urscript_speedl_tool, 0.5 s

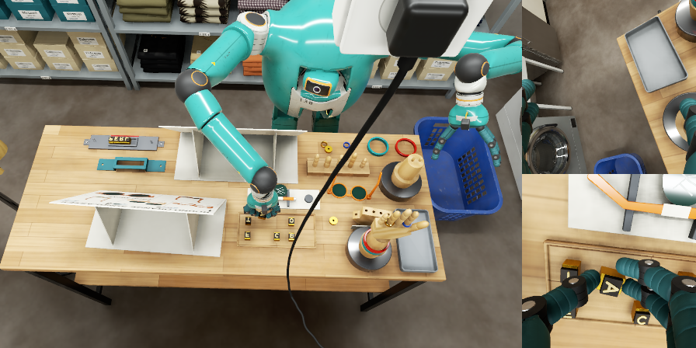R 19 1134 433, 0 100 0, 99 0 15, 16, tips 0 -16 145, 12 14 145, -12 19 147. L 559 896 502, 16 76 -63, -82 46 35, 126, tips 0 75 145, 12 -74 147, -12 -74 147. Base. Camera 2066, 1 89 45, 100 -1 0

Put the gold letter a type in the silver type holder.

speedl(in_tool([0.069, -0.110, -0.201, -0.01, -0.06, 0.38]), a=5) # right
rq_move(253) # right
set_thumb([0.000, 0.000, 0.000]) # right
set_index([0.000, 0.000, 0.000]) # right
set_middle([0.000, 0.000, 0.000]) # right
speedl(in_tool([0.000, 0.000, 0.000, 0.00, 0.00, 0.00]), a=5) # left
rq_move(0) # left
set_thumb([0.000, 0.000, 0.000]) # left
set_index([0.000, 0.000, 0.000]) # left
set_middle([0.000, 0.000, 0.000]) # left
set_base([0.000, 0.000, 0.000])
